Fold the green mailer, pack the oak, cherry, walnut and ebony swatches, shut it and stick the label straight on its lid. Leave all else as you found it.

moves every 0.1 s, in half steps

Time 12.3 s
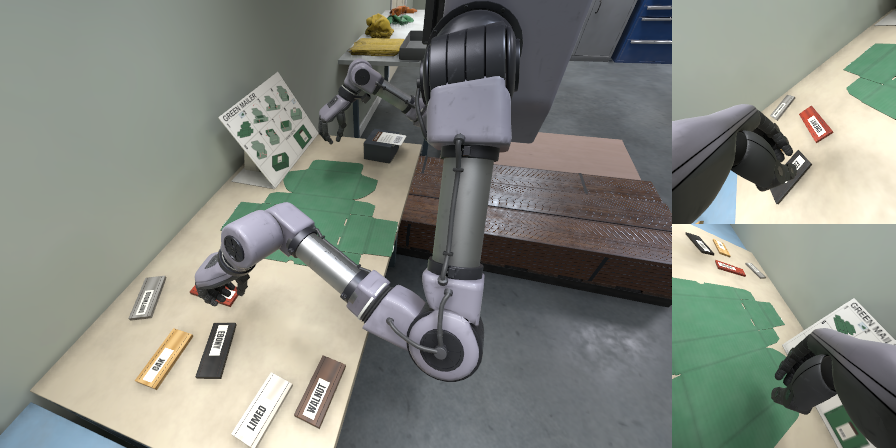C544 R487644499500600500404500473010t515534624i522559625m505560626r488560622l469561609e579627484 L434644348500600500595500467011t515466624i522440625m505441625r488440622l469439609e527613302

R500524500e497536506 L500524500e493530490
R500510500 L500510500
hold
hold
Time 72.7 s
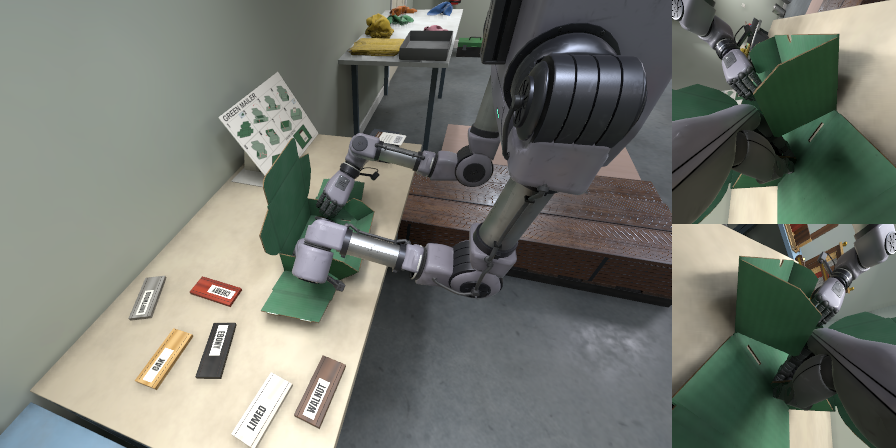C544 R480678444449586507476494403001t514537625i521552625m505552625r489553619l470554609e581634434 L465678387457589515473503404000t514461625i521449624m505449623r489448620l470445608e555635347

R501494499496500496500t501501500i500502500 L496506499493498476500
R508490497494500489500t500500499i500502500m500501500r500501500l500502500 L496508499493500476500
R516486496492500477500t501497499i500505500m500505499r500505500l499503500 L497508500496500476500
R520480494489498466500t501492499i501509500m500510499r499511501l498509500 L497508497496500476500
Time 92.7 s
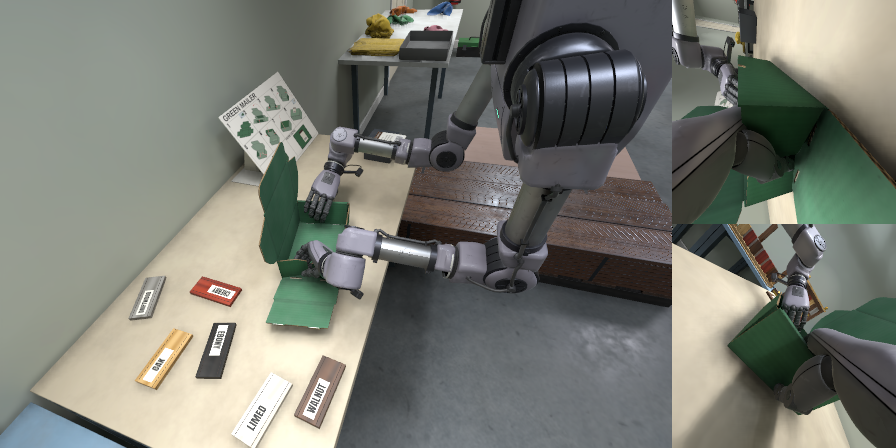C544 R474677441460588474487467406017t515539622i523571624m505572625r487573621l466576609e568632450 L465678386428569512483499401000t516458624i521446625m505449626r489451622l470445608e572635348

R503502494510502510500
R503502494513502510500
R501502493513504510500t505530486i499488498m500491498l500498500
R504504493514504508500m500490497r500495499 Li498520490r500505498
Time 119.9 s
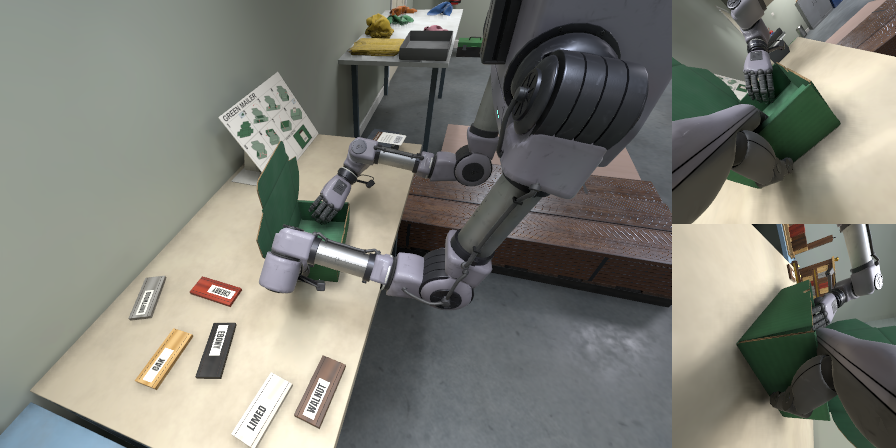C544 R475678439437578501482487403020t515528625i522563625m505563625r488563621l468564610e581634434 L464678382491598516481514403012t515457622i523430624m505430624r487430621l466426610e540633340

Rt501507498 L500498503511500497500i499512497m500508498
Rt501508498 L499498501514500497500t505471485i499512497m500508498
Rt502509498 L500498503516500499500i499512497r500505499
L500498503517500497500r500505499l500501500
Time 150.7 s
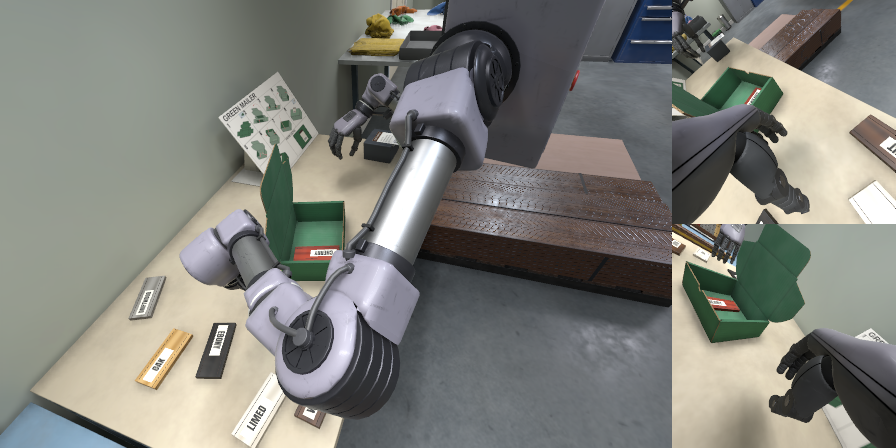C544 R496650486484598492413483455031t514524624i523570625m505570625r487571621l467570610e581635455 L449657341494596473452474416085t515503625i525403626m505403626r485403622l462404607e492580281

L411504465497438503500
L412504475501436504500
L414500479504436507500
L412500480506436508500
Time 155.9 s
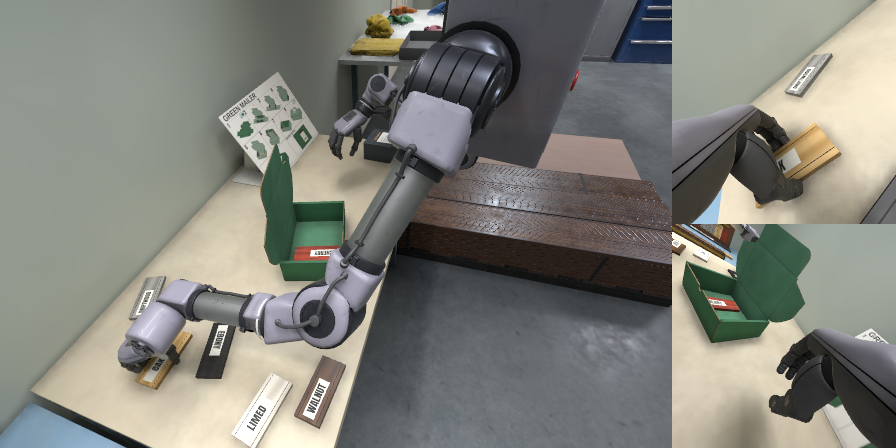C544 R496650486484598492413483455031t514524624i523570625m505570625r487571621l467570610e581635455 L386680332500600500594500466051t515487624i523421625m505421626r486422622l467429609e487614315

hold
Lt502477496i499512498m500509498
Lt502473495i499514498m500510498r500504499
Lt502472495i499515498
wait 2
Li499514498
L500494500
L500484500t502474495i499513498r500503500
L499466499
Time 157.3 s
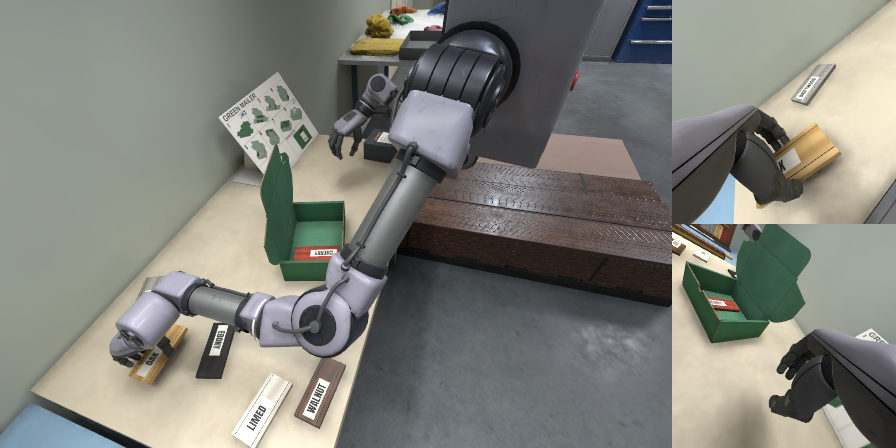C544 R496650486484598492413483455031t514524624i523570625m505570625r487571621l467570610e581635455 L386672332500600500594500466051t515487624i523422626m505422626r487423621l467429609e488611310

hold
L506498500
L535494510492500497500
L571490520483502494500
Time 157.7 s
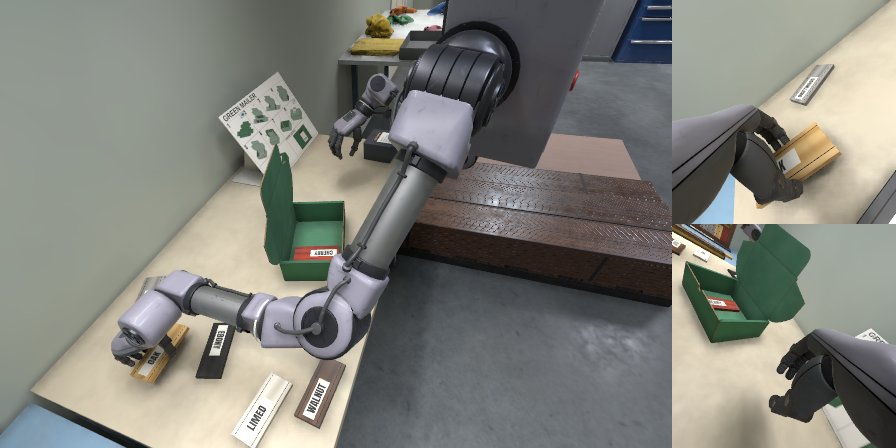C544 R496650486484598492413483455031t514524624i523570625m505570625r487571621l467570610e581635455 L388671332501600498594499466051t515487624i523422626m505422626r487423621l467429609e490611309

L602488528479500496500
L615484530477496497500
L620480530480494500500
L623476533483490503500
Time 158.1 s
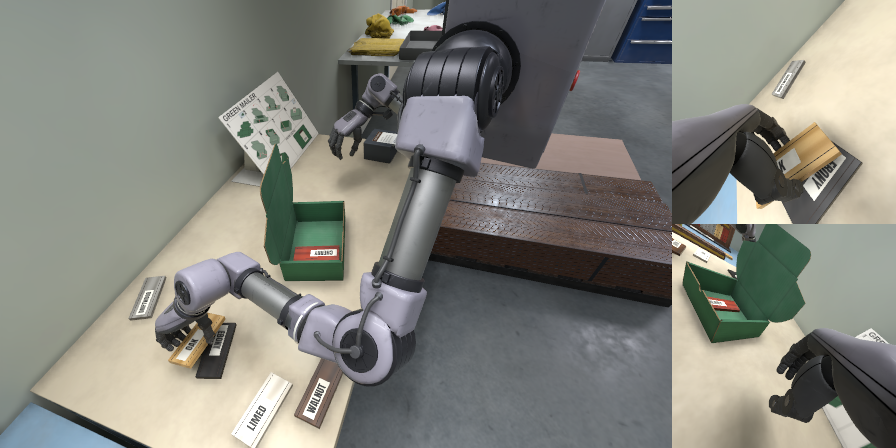C544 R496650486484598492413483455031t514524624i523570625m505570625r487571621l467570610e581635455 L411668338502598482595492469051t515487624i523422626m505422626r487423621l467429609e505613300

L624476531487486504500
L620474533492482503500
L620472535496478501500
L617470538501474499500
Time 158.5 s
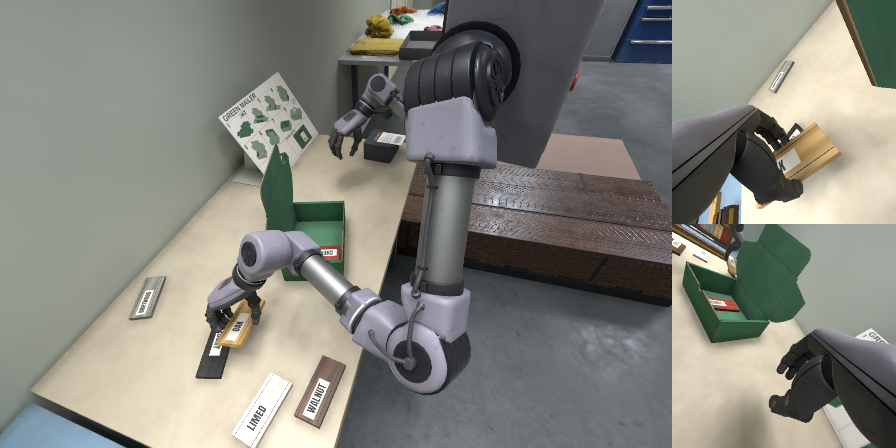C544 R496650486484598492413483455031t514524624i523570625m505570625r487571621l467570610e581635455 L436662344501597476598494482051t515487624i523422626m505422626r487423621l467429609e524619301

L612472544504474493500
L606472552508478486500
L599474568511490477500
L586476581513506470500
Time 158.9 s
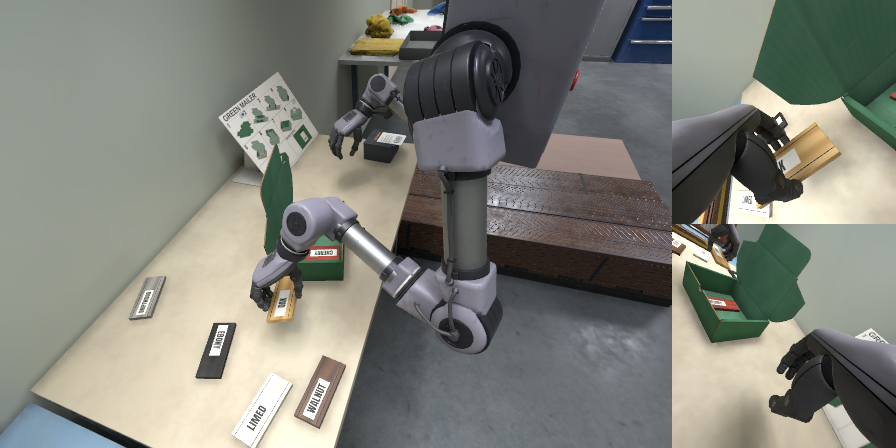C544 R496650486484598493413483455031t514524624i523570625m505570625r487571621l467570610e581635455 L459656355512598482599487496051t515487624i523422626m505422626r487423621l467429609e543629322

L569482592513530467500
L549488595516548470500
L533494589514558477500
L521496578516564484500
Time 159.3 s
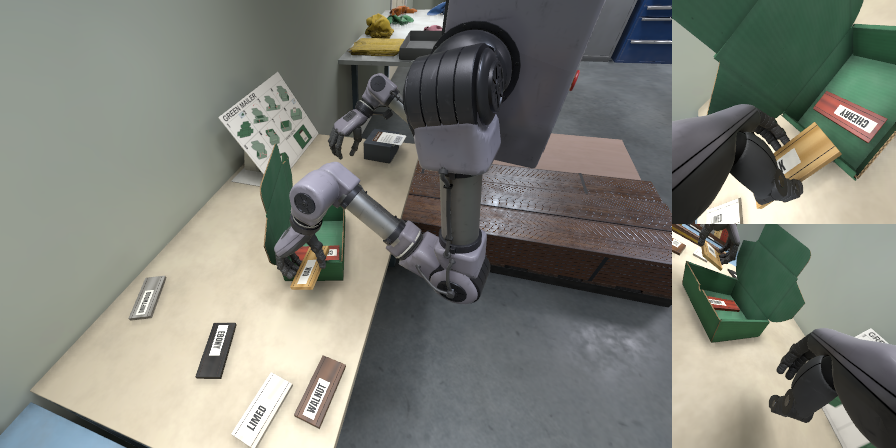C544 R496650486484598493413483455031t514524624i523570625m505570625r487571621l467570610e581635455 L471653373527595485589470467051t515487624i523422626m505422626r487423621l467429609e547634346

L514498574517566492500
L507496564518564499500
L504496558520564503500
L503498557520566506500
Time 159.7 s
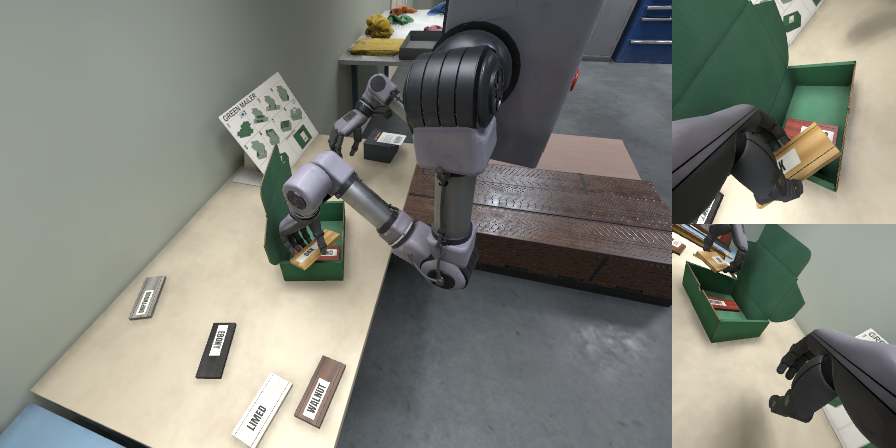C544 R496650486484598493413483455031t514524624i523570625m505570625r487571621l467570610e581635455 L473653387522596485563474427051t515487624i523422626m505422626r487423621l467429609e544635352

L499500552520564508500
L496502549520562511500
L494506545518560513500
L494510542518558513500
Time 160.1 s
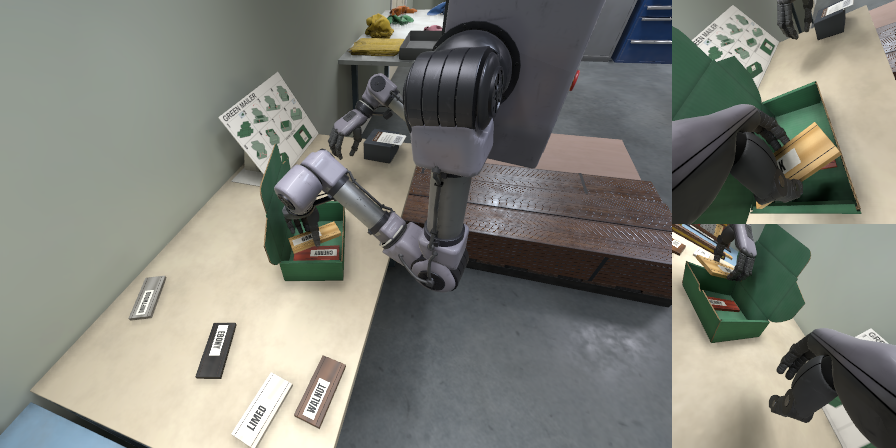C544 R496650486484598493413483455031t514524624i523570625m505570625r487571621l467570610e581635455 L472653397509599490525489404051t515487624i523422626m505422626r487423621l467429609e539635352

L494512537520552511500
L496514530517544511500
L499528516510526507500
L499538507504510501500
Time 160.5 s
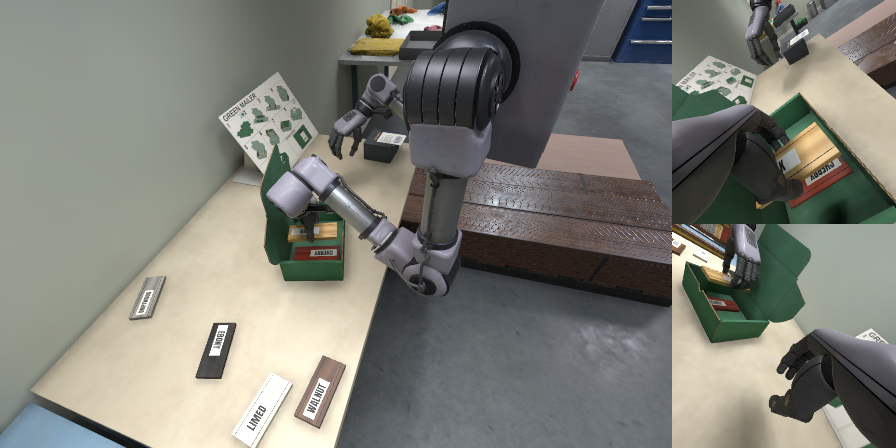C544 R496650486484598493413483455031t514524624i523570625m505570625r487571621l467570610e581635455 L471657404500600500495500400051t515487624i523422626m505422626r487423621l467429609e536636349

L500528500
hold
L500500500
hold
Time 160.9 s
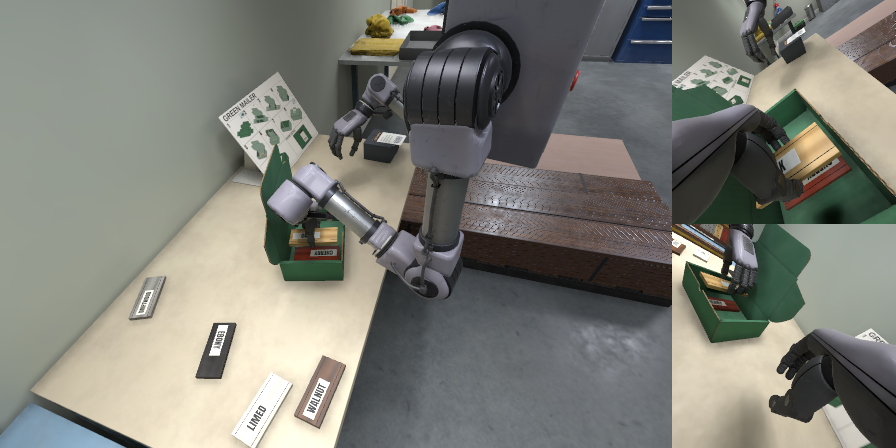C544 R496650486484598492413483455031t514524624i523570625m505570625r487571621l467570610e581635455 L471661404500600500494500400051t515487624i523422626m505422626r487423621l467429609e536636348

L500504500
L500522500
L500540500
L501548501
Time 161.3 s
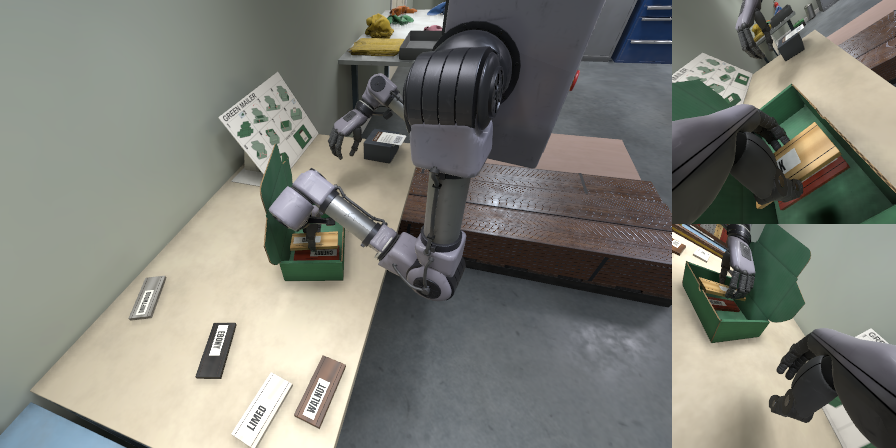C544 R496650486484598493413483455031t514524624i523570625m505570625r487571621l467570610e581635455 L471666404500600500494500400051t515487624i523422626m505422626r487423621l467429609e537636348

L500546500
L500540500
L500534500
L500524500
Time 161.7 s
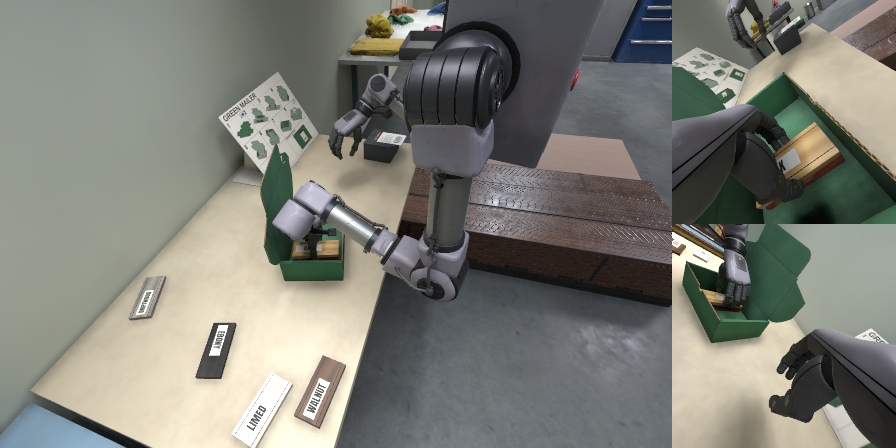C544 R496650486484598493413483455031t514524624i523570625m505570625r487571621l467570610e581635455 L471674404500600500494500400051t515487624i523422626m505422626r487423621l467429609e539635347

L500518500
hold
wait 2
Lt501487499i500506499m500505499r500502500
Lt500501500i500501500m500501500r500501500
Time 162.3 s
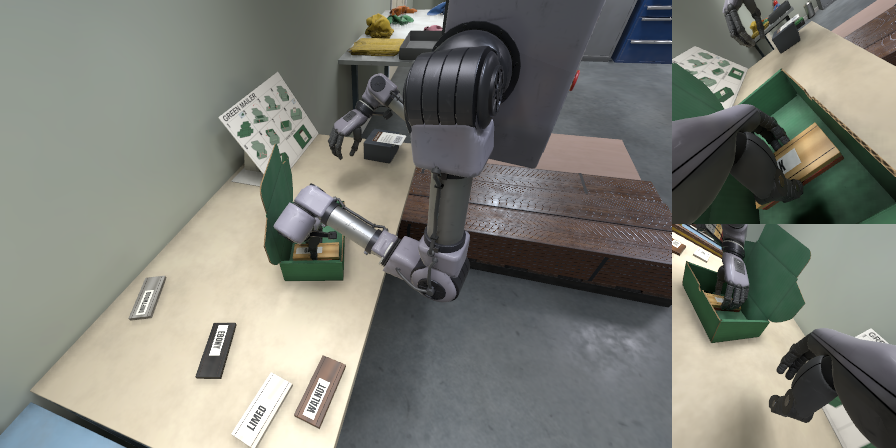C544 R496650486484598492413483455031t514524624i523570625m505570625r487571621l467570610e581635455 L471676404500600500494500400052t515488624i523422625m505422626r487423621l467429609e539635347

Li500499500m500499500r500499500l500499500
Li500499500
Lt500499500i500499500m500498500r500498500l500498500
Lt500501500i500499500r500498500l500498500
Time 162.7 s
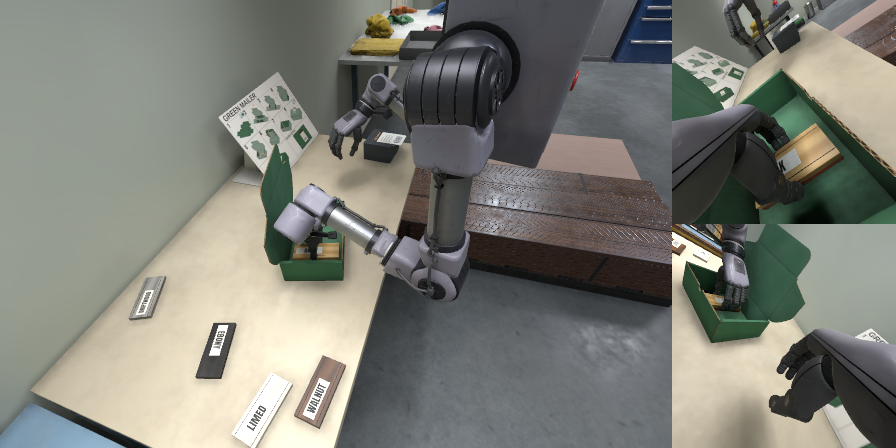C544 R496650486484598492413483455031t514524624i523570625m505570625r487571621l467570610e581635455 L471676404500600500494500400055t515490624i523420626m505420626r486421621l467427610e539635347

Lt500504500i500495500m500495500r500495500l499495500
Lt500506500i501492500m500492500r499491500l498489500
Lt500508500i501490500m500490499r499489500l497484499
Lt500509500i501490500m500490499r499489500l497485498
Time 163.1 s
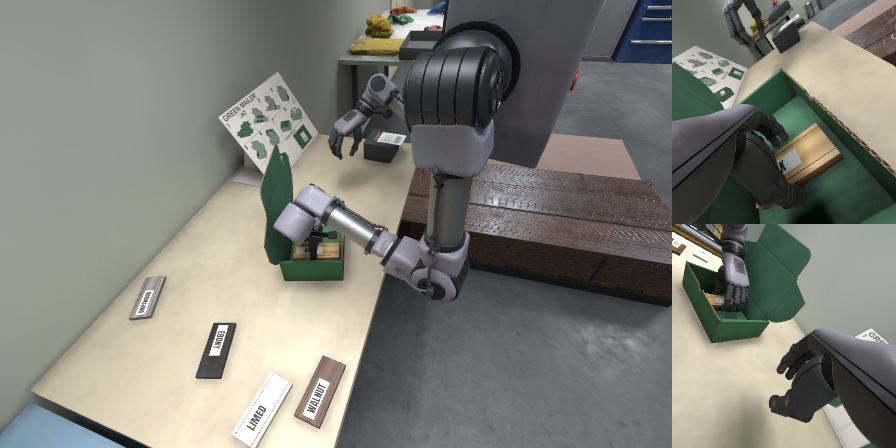C544 R496650486484598492413483455031t514524624i523570625m505570625r487571621l467570610e581635455 L471676404500600500494500400072t515497625i524410626m505410626r485411622l463412609e539635347

Lt500508500i501491500m500491500r499490500l498489497
Lm500494500
hold
hold
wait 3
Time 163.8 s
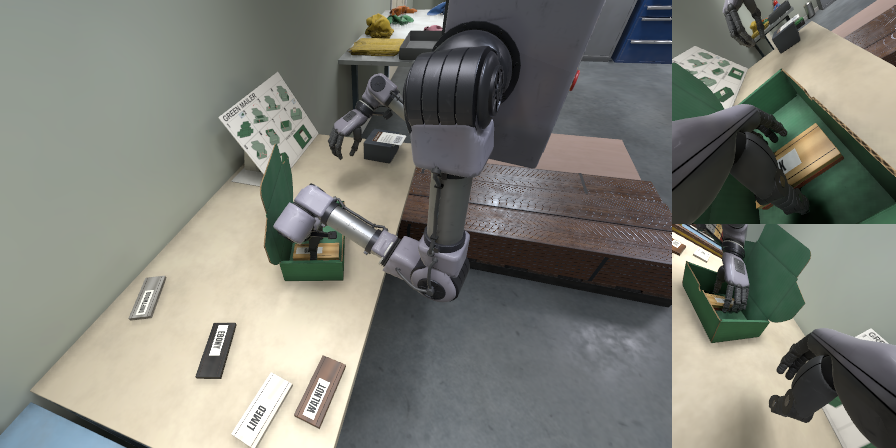C544 R496650486484598492413483455031t514524624i523570625m505570625r487571621l467570610e581635455 L471676404500600500494500400086t515504624i525403626m505403625r485403622l462405607e539635347

L500496500
L500488500
L500478500
L499464501
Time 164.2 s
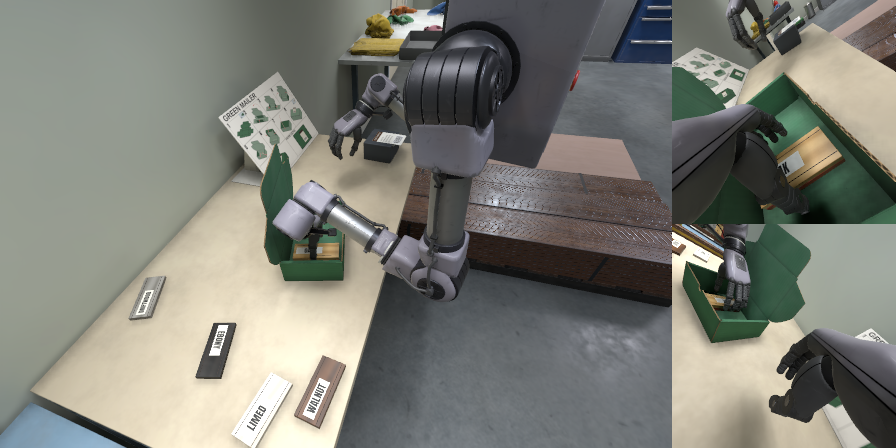C544 R496650486484598492413483455031t514524624i523570625m505570625r487571621l467570610e581635455 L471672404500600500494500400086t515504624i525403626m505403625r485403622l462405607e539635347

L500446500
L500436500
L500432500
L501442493496488496500
